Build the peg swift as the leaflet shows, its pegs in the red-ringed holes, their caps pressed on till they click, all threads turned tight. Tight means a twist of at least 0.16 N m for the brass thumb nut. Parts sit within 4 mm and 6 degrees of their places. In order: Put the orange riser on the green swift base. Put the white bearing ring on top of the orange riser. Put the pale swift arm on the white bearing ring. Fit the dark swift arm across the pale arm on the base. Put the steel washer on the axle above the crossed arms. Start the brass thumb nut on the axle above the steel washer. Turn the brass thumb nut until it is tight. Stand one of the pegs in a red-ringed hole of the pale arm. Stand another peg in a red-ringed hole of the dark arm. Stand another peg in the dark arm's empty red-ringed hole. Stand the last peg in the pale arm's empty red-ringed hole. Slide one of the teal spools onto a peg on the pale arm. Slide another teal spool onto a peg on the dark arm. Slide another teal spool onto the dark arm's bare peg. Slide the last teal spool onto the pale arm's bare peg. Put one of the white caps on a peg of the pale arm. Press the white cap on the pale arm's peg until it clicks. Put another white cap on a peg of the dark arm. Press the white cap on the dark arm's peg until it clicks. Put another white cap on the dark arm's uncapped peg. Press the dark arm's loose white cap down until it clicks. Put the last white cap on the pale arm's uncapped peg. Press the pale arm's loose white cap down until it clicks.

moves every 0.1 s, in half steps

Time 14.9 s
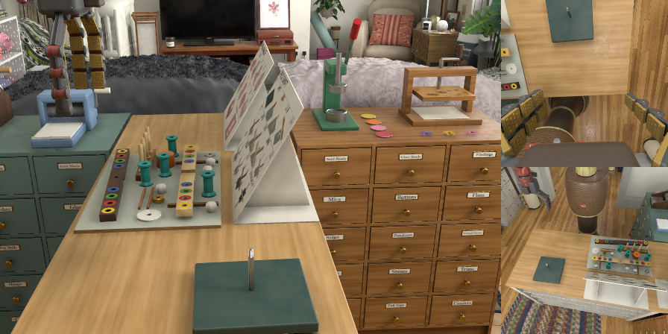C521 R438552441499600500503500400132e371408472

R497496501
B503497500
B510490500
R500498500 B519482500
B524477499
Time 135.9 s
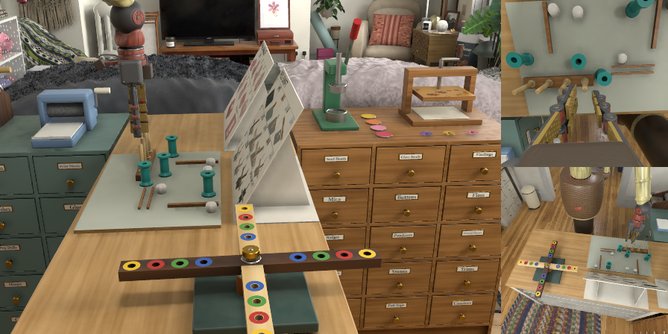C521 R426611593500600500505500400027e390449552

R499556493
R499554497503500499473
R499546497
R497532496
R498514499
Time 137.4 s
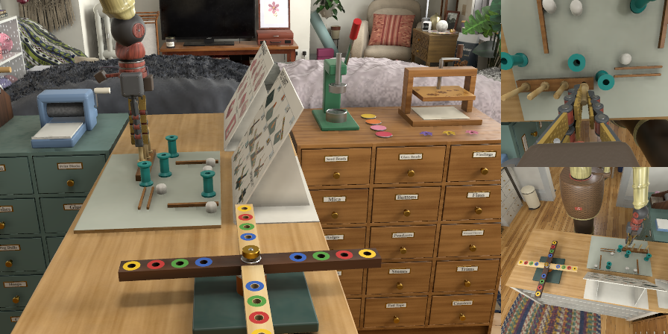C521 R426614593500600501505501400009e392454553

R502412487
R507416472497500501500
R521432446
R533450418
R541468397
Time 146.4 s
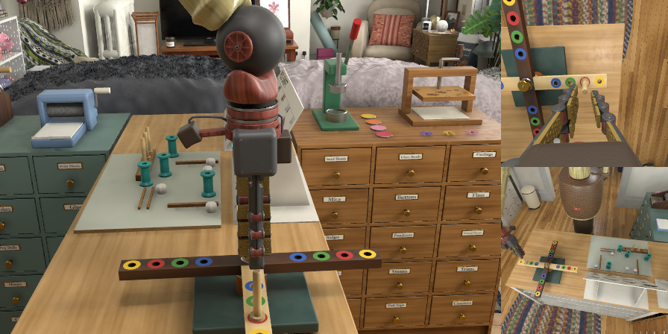C521 R498596417501600500505500400024e424456447

R473438567499500502503
R462464593
R457482606
R455496612502500501500
R455502612
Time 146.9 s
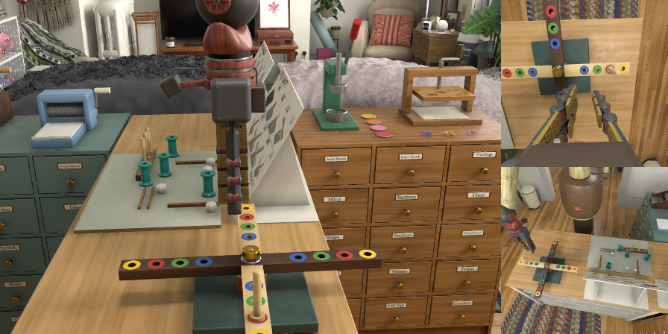C521 R490587439500600500505500400027e418442460

R456506610
R455506612
R456506610
R453506611
R454508609
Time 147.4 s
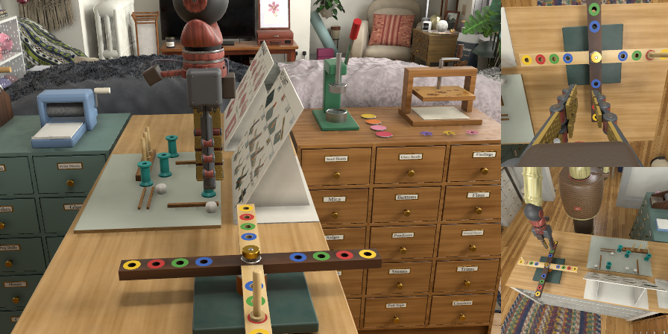C521 R479589467500600500505500400027e415436475

R456506610
R456506610
R456506610
R455508607
R455508607
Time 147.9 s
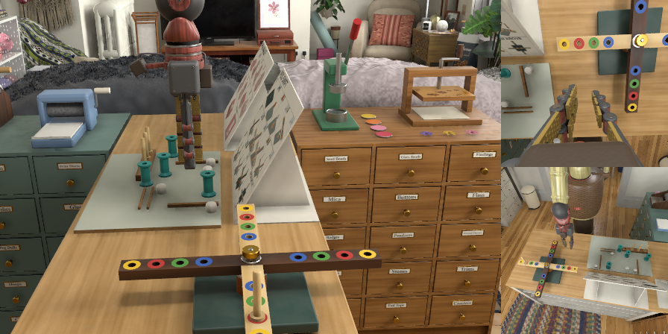C521 R468592495500600499505499400027e411433491

R453508606
R457506608
R457506608
R455506607
R456506605
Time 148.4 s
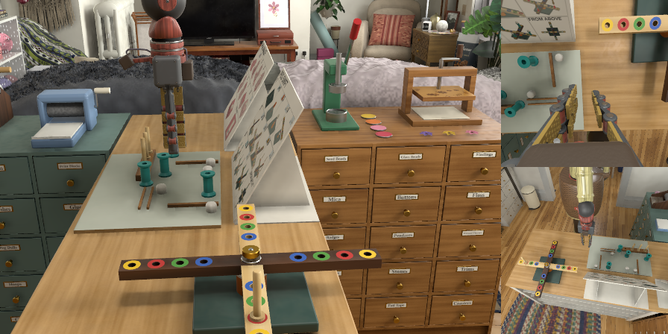C521 R457594523500600499505499400027e407433508

R456506605
R457508608
R457506608
R457506608
R457504608
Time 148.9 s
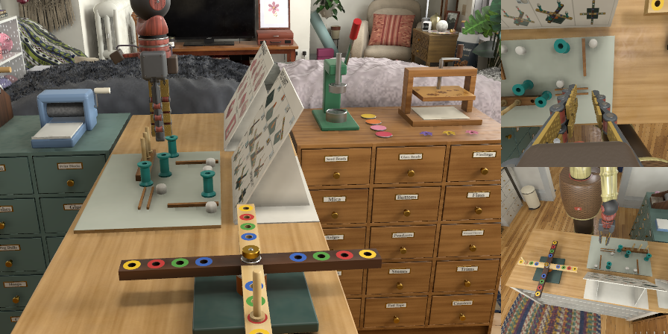C521 R447597550500600499505499400027e401435525

R455506607
R455506607
R457506608
R457506608
R457506608
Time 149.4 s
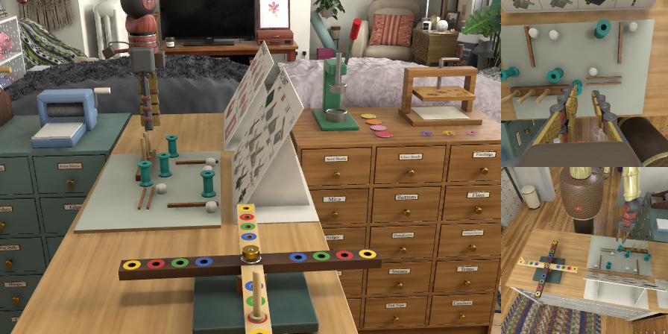C521 R436599578500600499505499400027e394440541

R457508608
R457514606
R459522598
R470530572
R481534542
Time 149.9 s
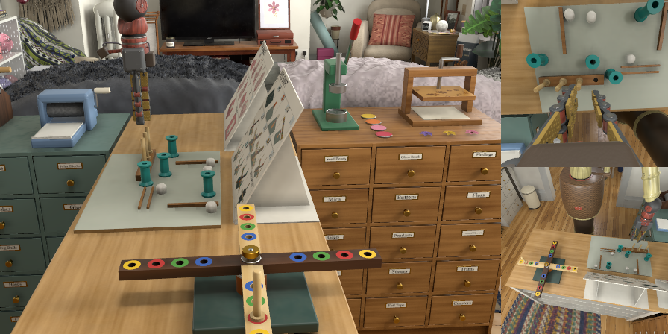C521 R426604602500600499505499400027e388449556

R493524514
hold
R499496497
hold
hold
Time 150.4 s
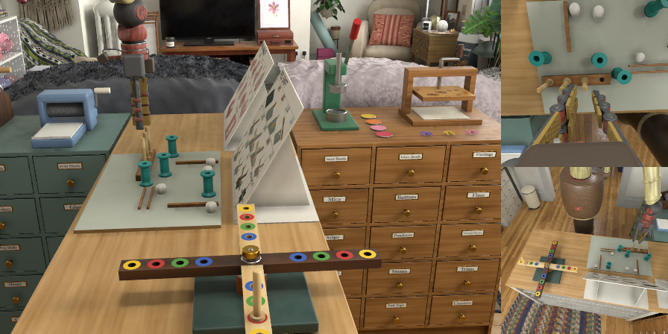C521 R425608606500600500505500400027e388452558

hold
R499498497
R501498494
hold
hold
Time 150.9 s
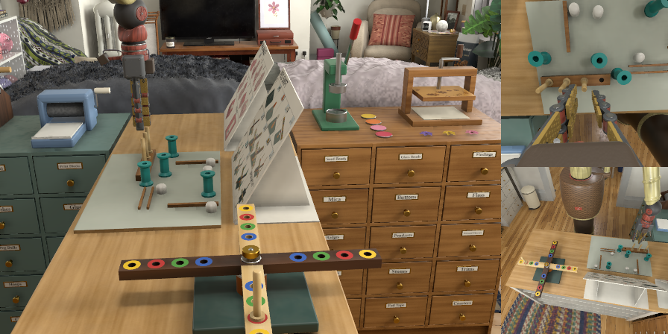C521 R425609605500600500505500400027e388452557

hold
hold
R497516496
R497538496
R497554496
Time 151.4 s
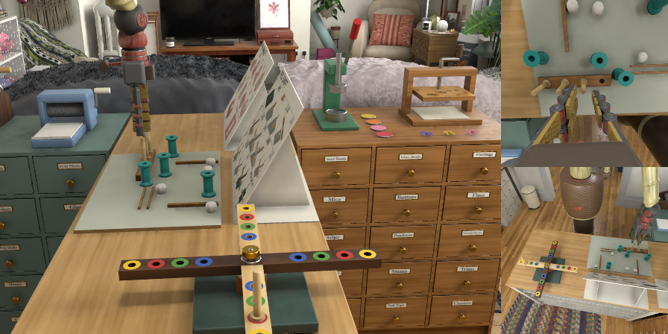C521 R425614605500600500505500400027e389455559

R500554500503500499473
R498546499
R497532496
R497514496500500500500
hold
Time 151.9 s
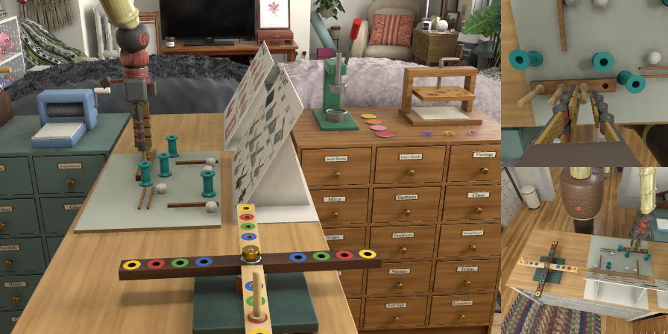C521 R425623605500600500505500400016e391463561

hold
R498496499
hold
hold
hold
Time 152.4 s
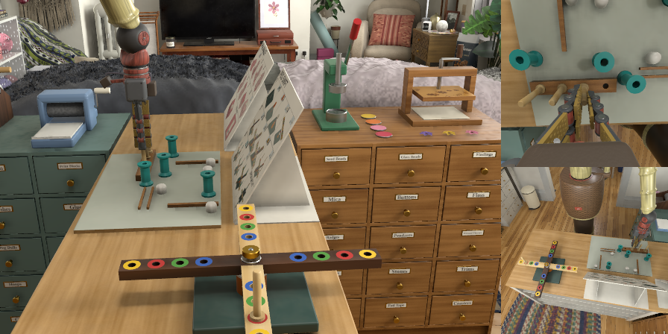C521 R425623605500600500505500400009e391463561

R499478497
R499458497
R499436497
R501428489
R519426471
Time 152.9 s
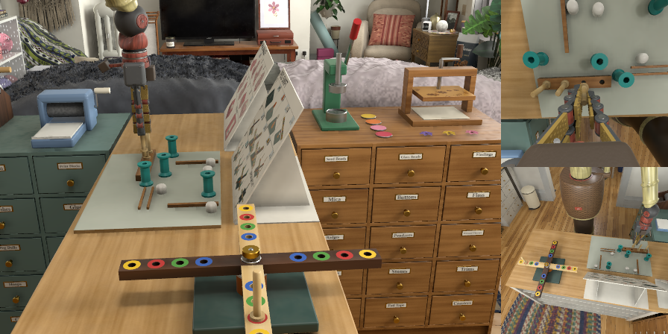C521 R426611604500600500505500400009e389455558

R535436448
R552452428
R563466415
R567478408
R568484409
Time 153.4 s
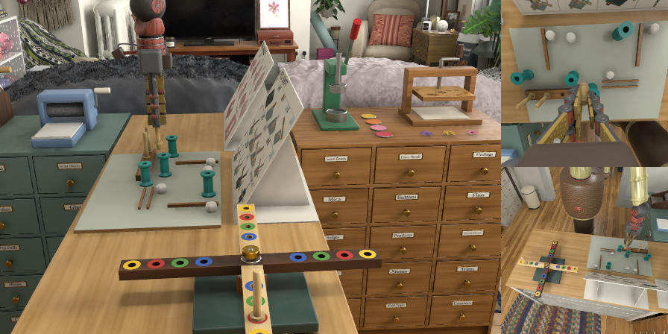C521 R439602587499600501505501400009e396445545

R567490408
R568492406
R568492406
R568492406
R568492406
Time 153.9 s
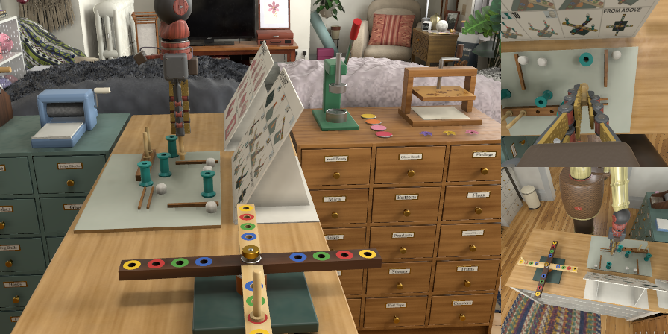C521 R456601564499600501505501400009e406444531

R568492406
R567492408
R567492408
R567492408
R568492406
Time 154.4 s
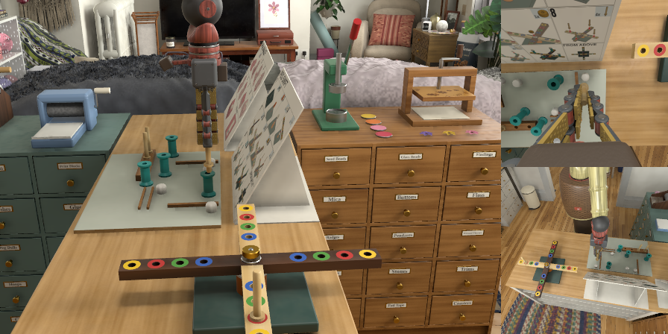C521 R476600539499600501505501400009e415445517

R568492406
R569492407
R567492408
R567492408
R567490408
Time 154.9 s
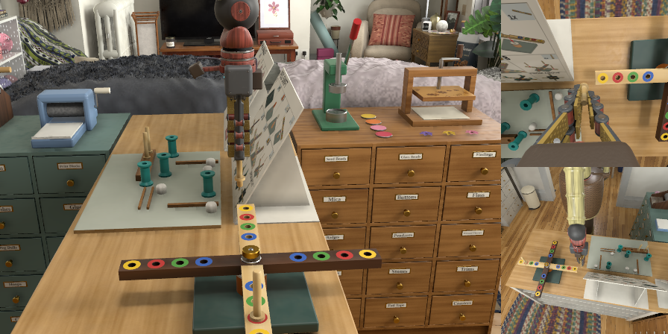C521 R493598516499600501505501400009e423450503

R568492406
R568492406
R567492408
R567492408
R567492408
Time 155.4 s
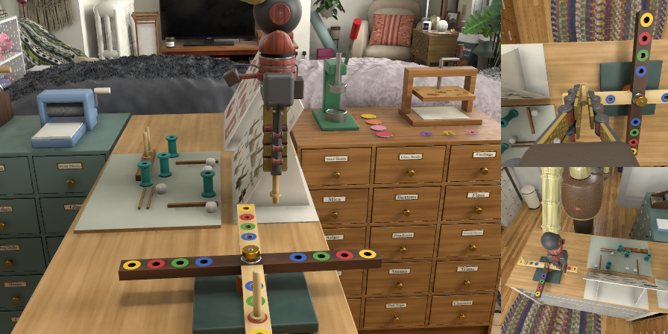C521 R511597492499600501505501400009e430457490

R568490406
R567492408
R567492408
R567494408
R566500410
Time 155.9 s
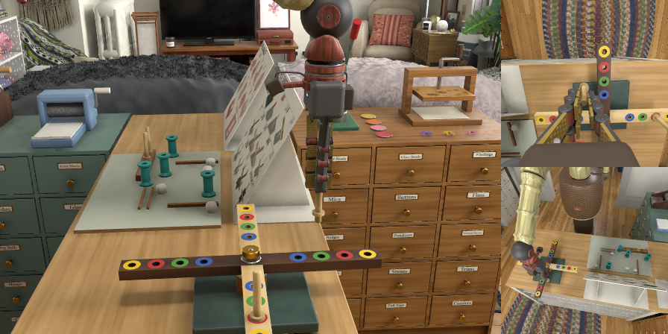C521 R527596472499600501505501400009e438470477

R560510416
R542524439497500496500
R523530464
R506520488
hold
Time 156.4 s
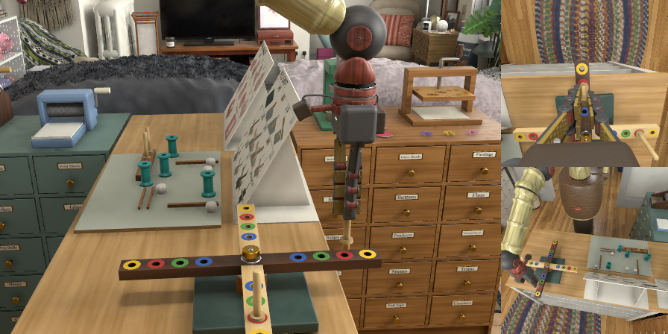C521 R537602458500600500505500400009e442486470

hold
hold
hold
hold
hold
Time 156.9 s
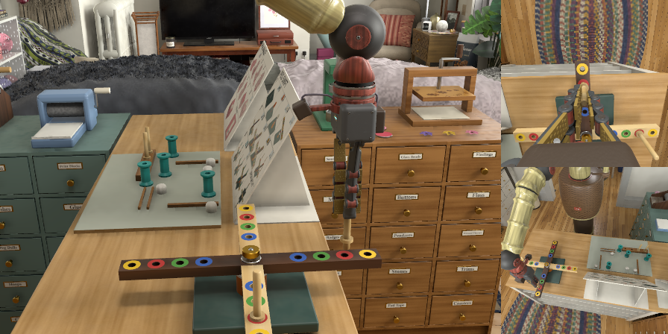C521 R537602458500600500505500400009e442486470

R495496502
hold
R495496502
hold
hold
R495504502
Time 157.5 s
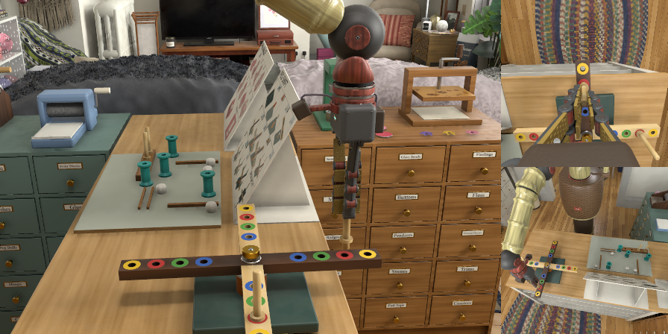C521 R537602458500600500505500400009e442486470

R494512504
R494518504
R497514501499500502500
R503512499499500506500
R504514500500500509500
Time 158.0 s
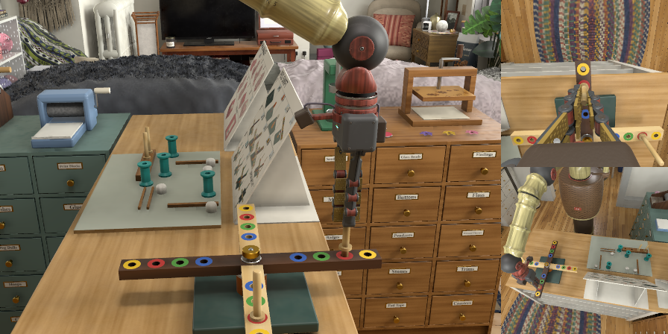C521 R537607458497600500505500400008e443492471

R501518503501500507500
R497518501500500504500
R493520501
R490526502
R488524501500500500500
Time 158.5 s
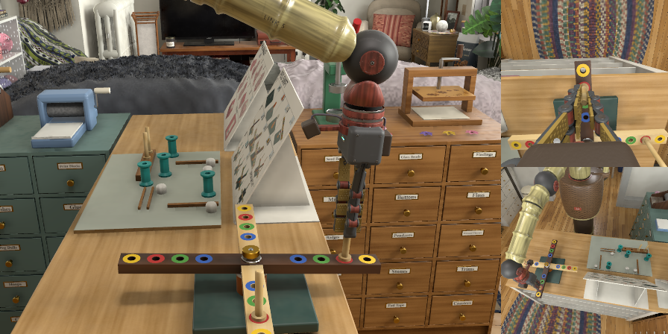C521 R538612459494600500505500400008e444505471

R488522501
R488524501
R487526500499500502500
R487526500
hold
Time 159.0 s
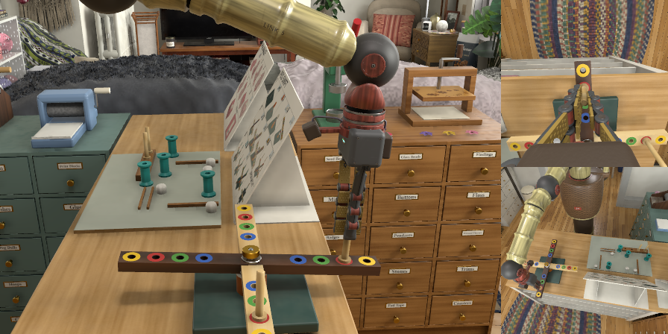C521 R538612459493600499505500400008e444511471

hold
R488516501500500500500
R488506501501500498500
R491498500
R492492498500500496500
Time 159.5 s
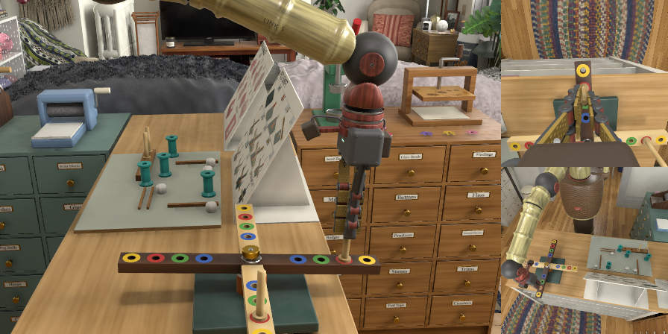C521 R538612459493600500505500400008e444507471

R490486497502500492500
R486478497502500487515
R486480497
hold
R493496501500500500500
